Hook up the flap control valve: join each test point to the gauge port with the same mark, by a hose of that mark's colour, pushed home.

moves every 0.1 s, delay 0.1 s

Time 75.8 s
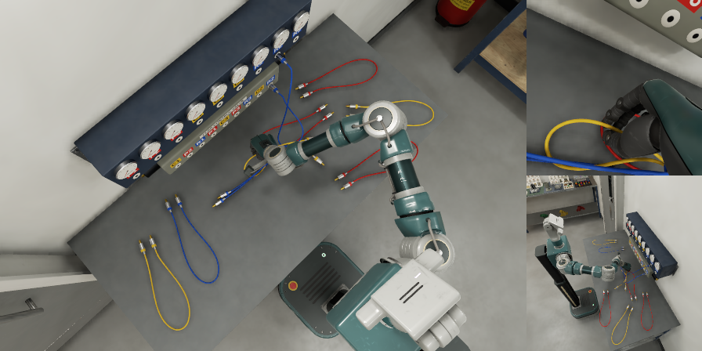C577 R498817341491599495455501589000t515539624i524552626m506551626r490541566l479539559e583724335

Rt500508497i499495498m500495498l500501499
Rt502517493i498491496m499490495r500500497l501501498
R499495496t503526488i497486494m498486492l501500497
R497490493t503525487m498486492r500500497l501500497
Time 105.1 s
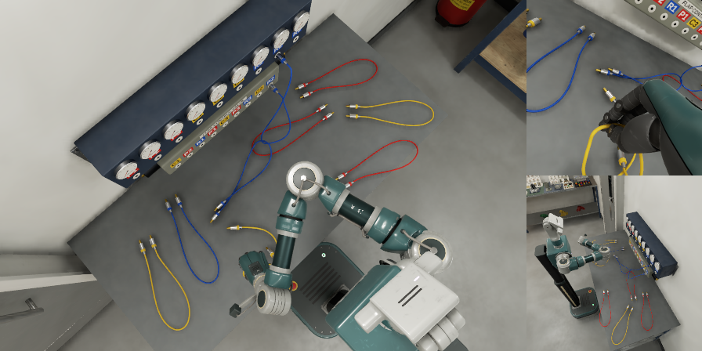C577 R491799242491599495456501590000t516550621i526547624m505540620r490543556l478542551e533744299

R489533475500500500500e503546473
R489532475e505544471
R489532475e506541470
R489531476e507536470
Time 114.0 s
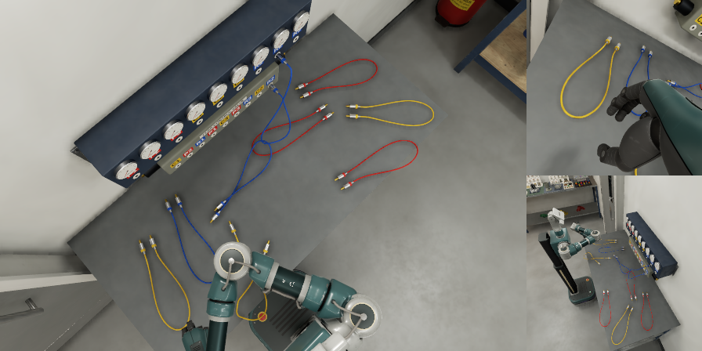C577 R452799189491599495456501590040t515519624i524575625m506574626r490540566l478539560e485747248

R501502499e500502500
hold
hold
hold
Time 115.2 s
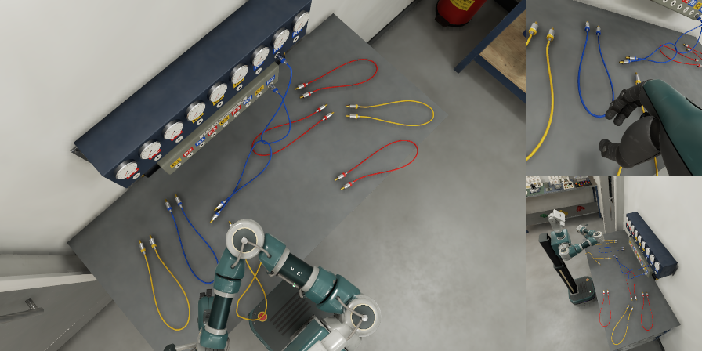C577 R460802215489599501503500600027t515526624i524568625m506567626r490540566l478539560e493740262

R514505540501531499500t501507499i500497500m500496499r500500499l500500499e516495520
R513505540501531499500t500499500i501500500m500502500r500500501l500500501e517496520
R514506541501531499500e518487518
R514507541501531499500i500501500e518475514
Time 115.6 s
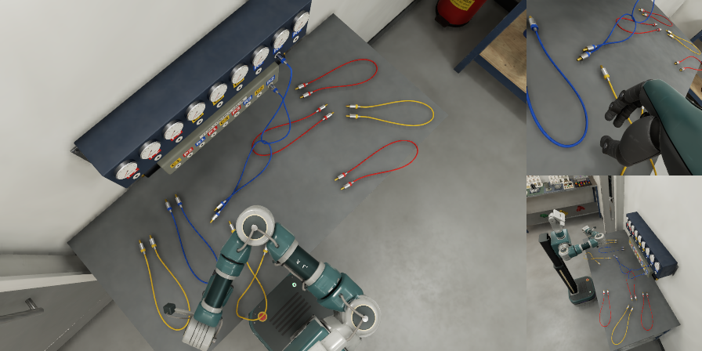C577 R465804232491599506545499589021t515529624i524566625m506565625r490540566l478539559e499738270

R514507543501531499500e518467510
R515508545501531499500r500500499e519471510
R515510548501530500500e523487517
R516512550501527500500e525501522
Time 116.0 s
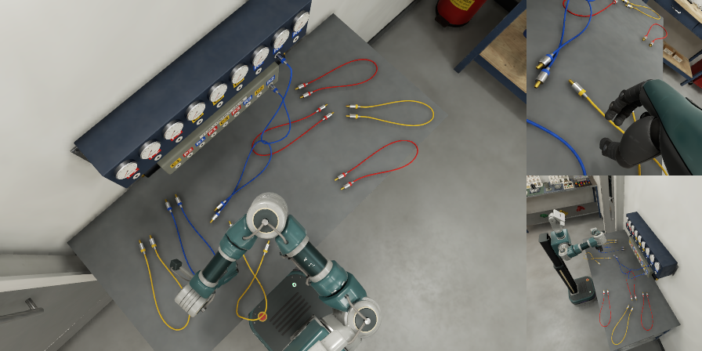C577 R471807250496599510578497562024t515527624i524566625m506567625r490540566l478539560e507727276

R516515547500519499500
R514516540500511499500
R510516527500505500500
R505515516501502500500
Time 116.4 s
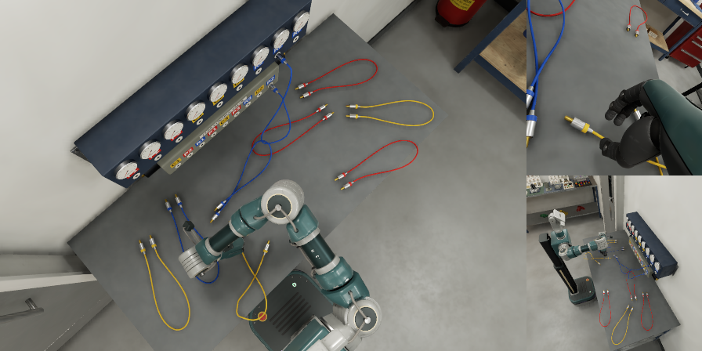C577 R478814270499599511591496541024t515527624i524566625m506567625r490540566l478539560e518730285

R502510506
hold
R500500499
hold
hold
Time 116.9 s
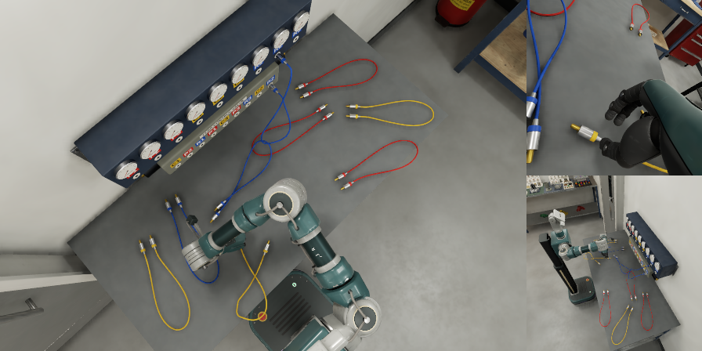C577 R478817272499599511591496541024t515527624i524566625m506567625r490540566l478539560e518731286

hold
hold
R500499498
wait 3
R497507504500499500500
R494514508
R494519509500499500500
R496519506
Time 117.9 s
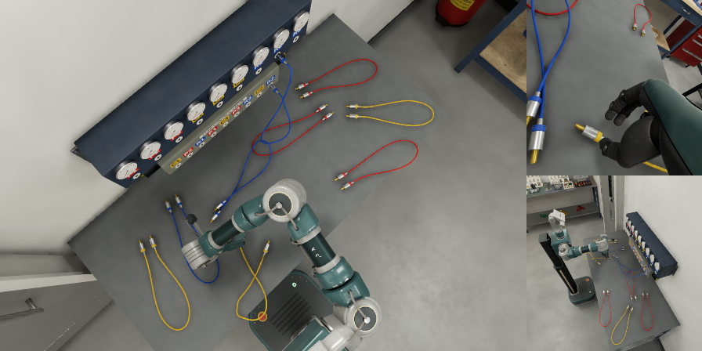C577 R477820273499599511591496542024t515527624i524566625m506567625r490540566l478539560e518733286

R499518502
R500515500
R500512498
R500509499
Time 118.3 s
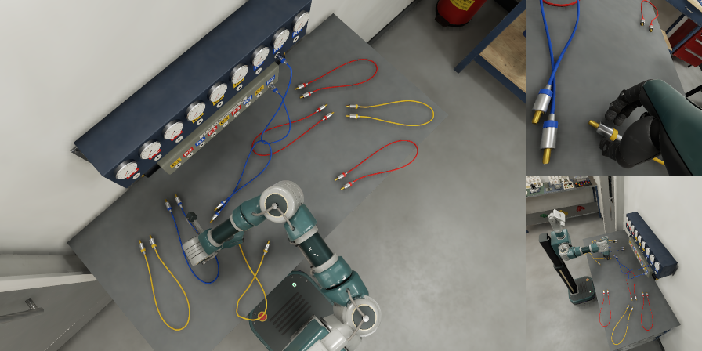C577 R476827275499599511591496542024t515527624i524566625m506567625r490540566l478539560e516738286

R500507499t500500501m500499500
Rt501509498i499495499m500494499r500500498l501500498
Rt502519494i499490497m499490496r500500497
Rt503524492i498488497m499488496r500500497l501500497
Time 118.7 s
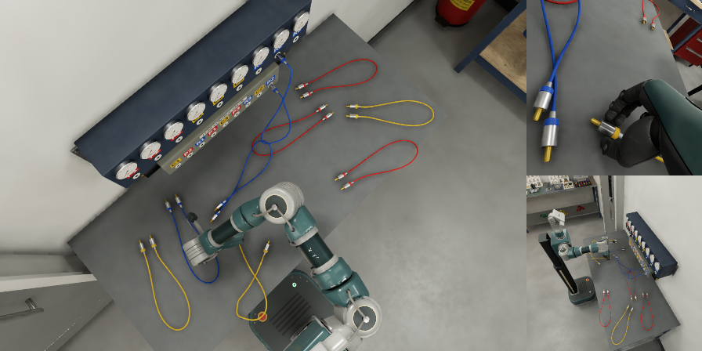C577 R476827275498599511590497542021t515529623i524566625m507565625r490540565l479539560e516738285

Rt501514496i499493498m499494498r500500497l501500497
Rt500503500i500498500m500498501r500500497
Rt501509497i500494498m500496499r500500497l500500498
Rt502517494i499490497m500492498r500500497l500500498
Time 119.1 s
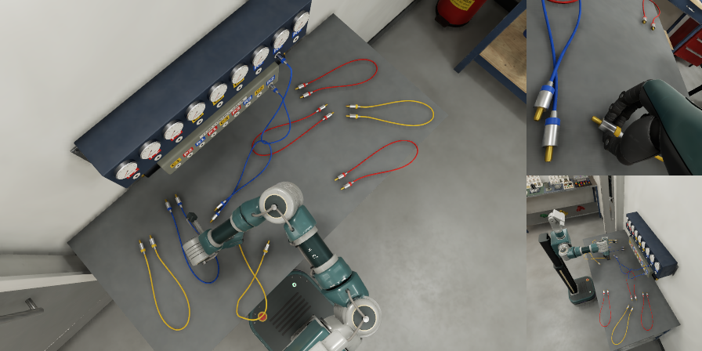C577 R476828275499599511590496542011t516536622i523562624m506561623r490540561l479539556e516738285

R501502498t502518493i498489496m500492497l500500498
R501495499t502520493i498488496m500490497r500501497l500501498
R502485502l500501498
R505474506
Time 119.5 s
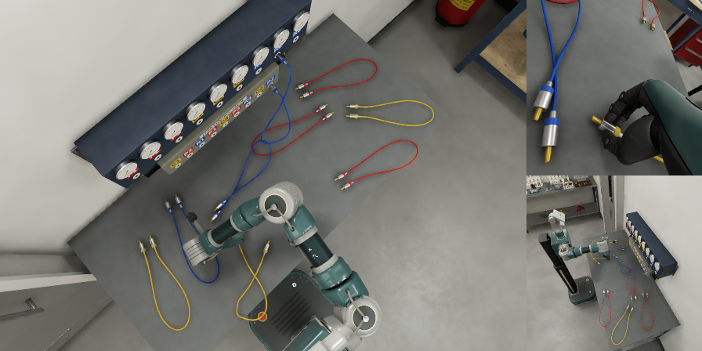C577 R476828275499599511590496542010t516536622i523562624m506561623r491540558l479540554e516738286

R511468515501499499500t501518493r499501499l500501498
R517467527501498498500t500513495i499491497m499492497
R521468537502498496500r499501499e527476509
R523471541503497494500r500502499
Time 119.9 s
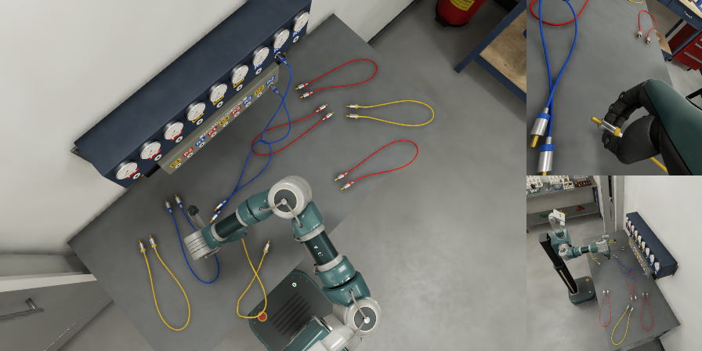C577 R480816282500599512590495544010t516536623i523561624m507561624r490541557l478541551e523731288

R523474542505496493500t501514495i499492498
R524476543506495492500
R524478544506494491500
R524479544507494490500
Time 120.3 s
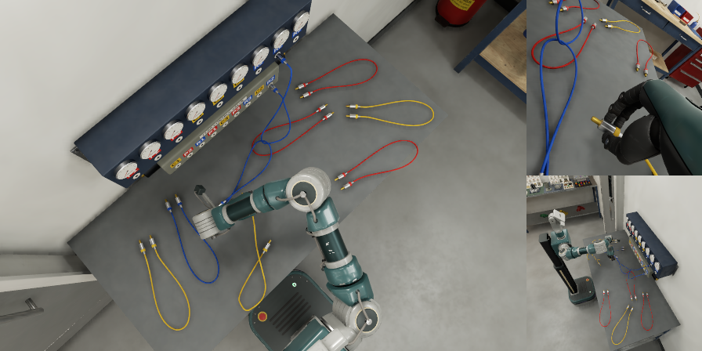C577 R489806299508598517587485548011t516535623i523561625m506561624r490543556l478541551e533723291

R524481545507494490500t501517494i499490497m500492497
R523482545508493490500t501516494i499491497
R523483546508493490500t501519493i499490496m499491496e513491500
R523484546508494491500t502521491i498489496m499490495e512491500
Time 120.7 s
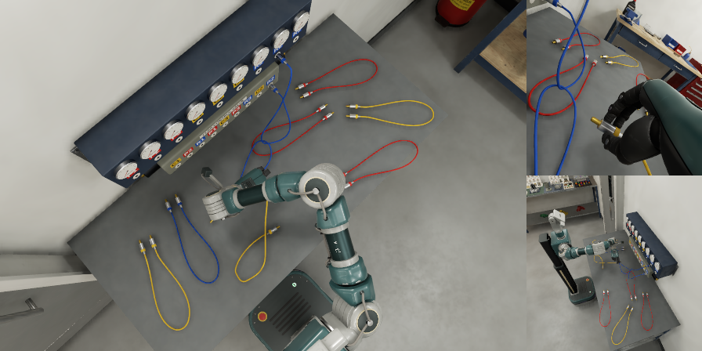C577 R499798318519594527579469553010t516535623i524561625m507560624r490543556l478541551e541719292

R523484547508494492500t502523491i498488496m499489495
R522485547507494492500i498487496m500488495
R521487548507495493500e518509507
R520488549506496494500e524521512
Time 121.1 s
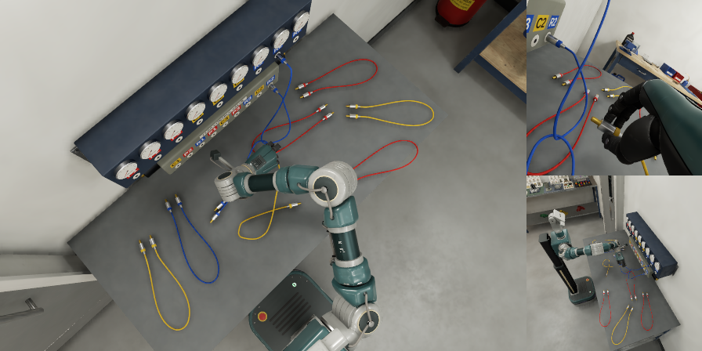C577 R509792338527589538570455556010t516535623i523561625m506560624r490543556l478541551e546716293

R518491547505497496500e525527513
R515493544503498497500e518527511
R508497536e509522507
R501501528501499500500
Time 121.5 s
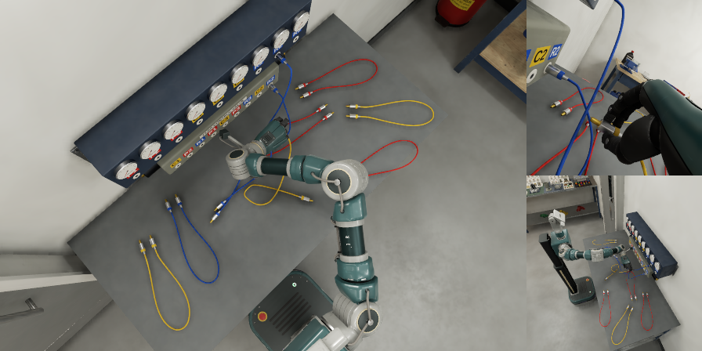C577 R516788358531584544564447556010t516535623i524560625m507560624r490543556l478541551e555724297

R497502517
hold
R499500500t501517494i498491497m499492497l500501500
Rm499491497
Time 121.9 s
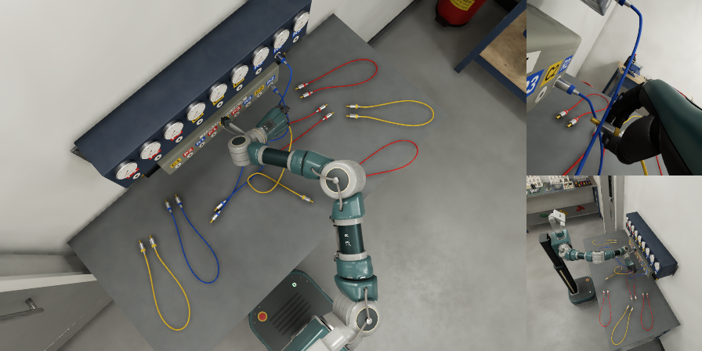C577 R516788367531584545563447556010t516535623i524560625m507560624r490543556l478541551e555728298

hold
R500499498i499490497
hold
hold
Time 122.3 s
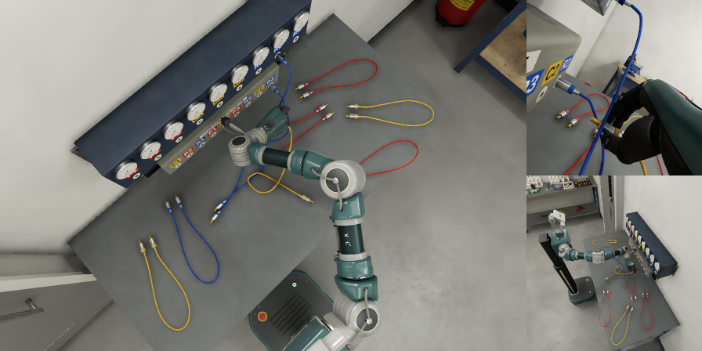C577 R516788367531584545563447556010t515535623i523560625m507560625r490543556l478542551e555728298

R491498508500497499500e495511502
R482498519500494499500e487515502
R476499525
R475499524500497500500t502521492i498489496m499490495
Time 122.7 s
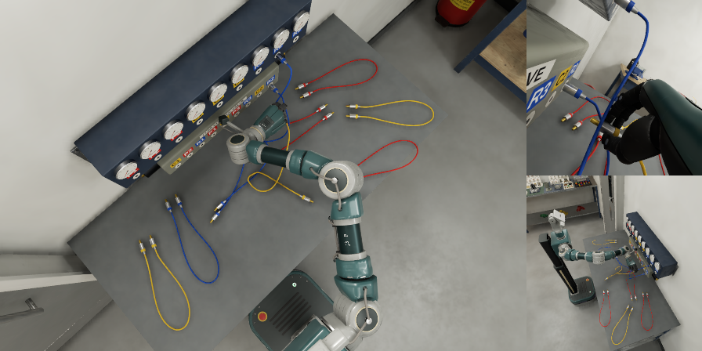C577 R513788370530584546561446558010t515534623i524560625m507560625r490543556l478542551e553731298

R481498517t502524491i498488496m499488495
R488498510t503526490i498486495m499487494
R494498505
R495500504t502519493i498489496m499490495
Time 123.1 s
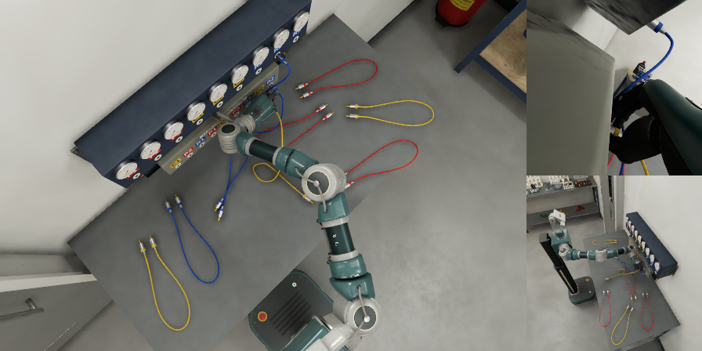C577 R505788379529584546559446560010t516535624i524560625m507560625r490543556l478542551e543734297

R496500503m499490496
R496499501
Rt502520493m499489496
Rt502523491i498487495m499488494
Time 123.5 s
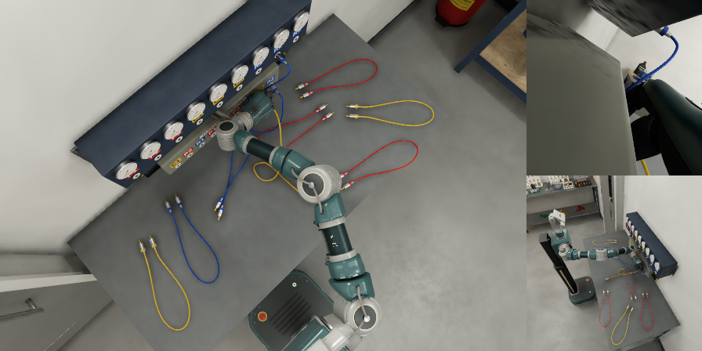C577 R503788380529584546560446560010t515535624i523560625m506560625r490543556l478542551e541736297

Rt503526490i498486495m499487494
Rt503527488i498485494m500486493
hold
R499499499t505536482i497480492m499482491
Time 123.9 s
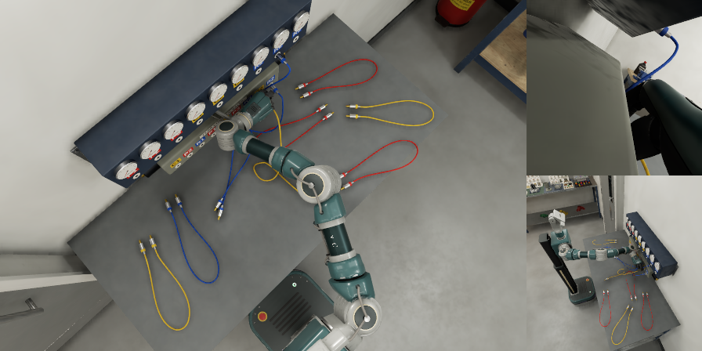C577 R503788380529584546560446560010t515535624i523560625m506559625r490543556l478542551e540736297

R497499500t505538480i497479491m498481490
R496500500
R495500500t506539479m502481490
R494501501
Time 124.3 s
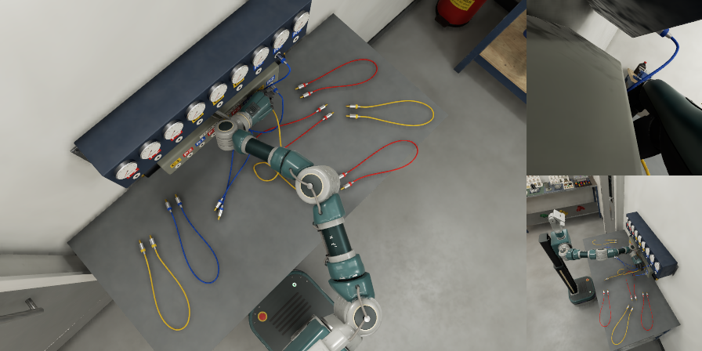C577 R503788381529584546560446560009t515535624i522559625m503558625r490543556l478542551e539736296

R493501501
R493501502
hold
R494501501
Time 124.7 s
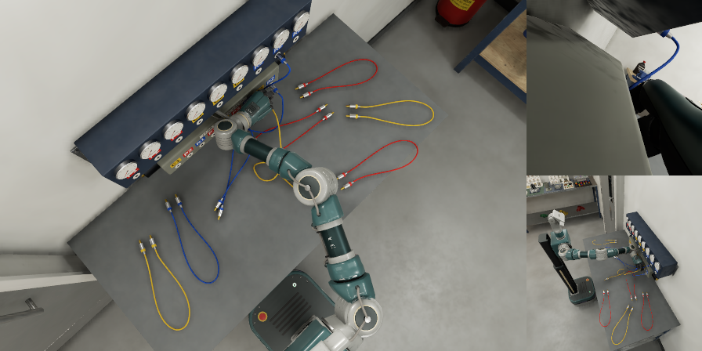C577 R502788381529584546560446559009t514535624i523560625m503558625r490543556l478542551e537738296

R495501500
hold
hold
R498500499500499500500t506538480i497478491
R500499499t505529487i498485494m502486492r500499502l501499502
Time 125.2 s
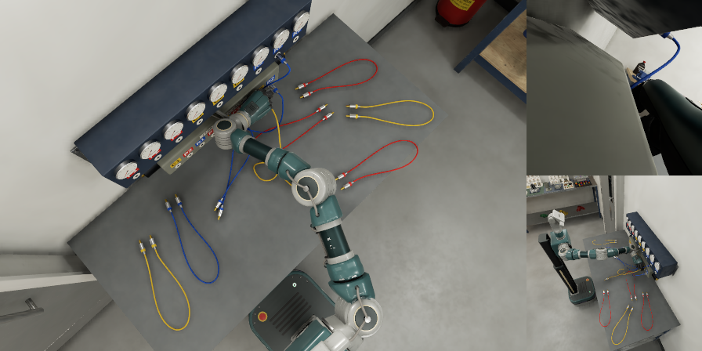C577 R502788381529584546560446559009t514535624i522560626m503559625r490543556l478542551e537738296

R501499499t502508497i501497498m503498497r500499504
Rt502493501i504505500m503507500r500497507l501497507
Rt501490501i502507500m503508500r500498508l500498504
R500499498501499501500t501490501i502507500m502508501
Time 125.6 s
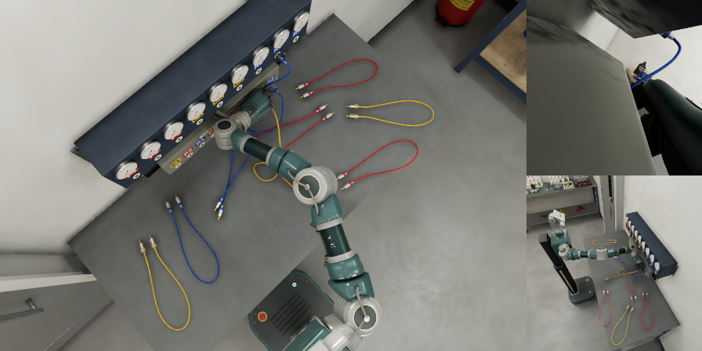C577 R502788381529584547560446560015t514533624i523563625m505563625r490541561l479540555e538737296

R505498494505496504500t500494500m501504500r500500502l500500502
R510498490510493508500t500499500i501503500m500501500r500500501
R514499488515490516500i501502500r500500501
R514501487517490523500m500499500l500500502
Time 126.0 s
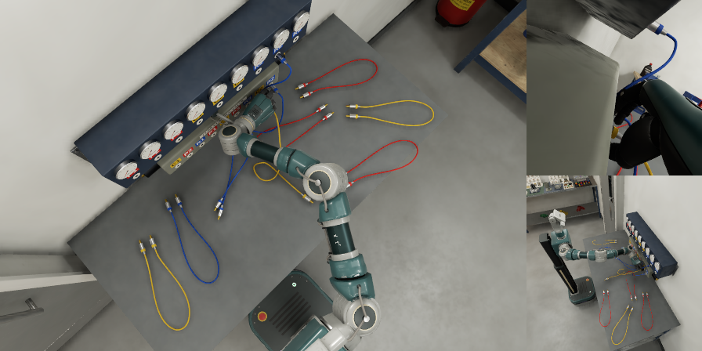C577 R503788380519581555560445559028t515525624i524569625m507568625r490540565l478539558e545734298

R513501489515492529500
R510501491511494532500i499499500
R508500495508497533500i499498500
R507501496505499534500
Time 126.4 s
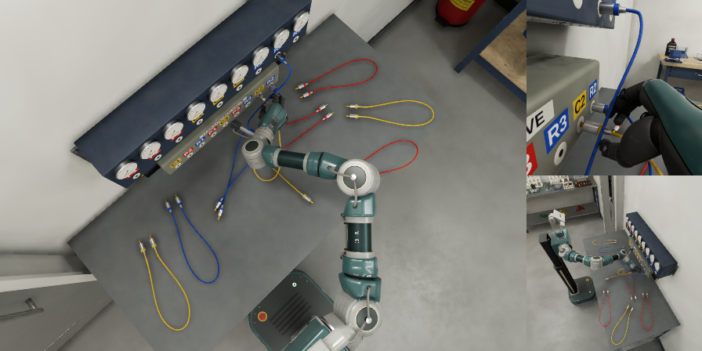C577 R507788377482569570573462557027t515526624i524569625m507567625r490540566l478539560e566733300

R505502497502500534500
R505502498500501535500i500499500
R504501498499502535500
R504501498498502534500
